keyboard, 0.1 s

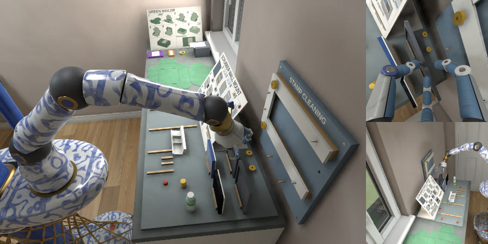R 156 580 516, 39 87 31, 70 -6 -72, 36, tips 0 -26 147, 23 13 147, -22 13 146. Base. Camera 801, -3 67 74, 100 4 0

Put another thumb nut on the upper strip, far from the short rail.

> a2 f4 s4 k1 q4 j1 x1
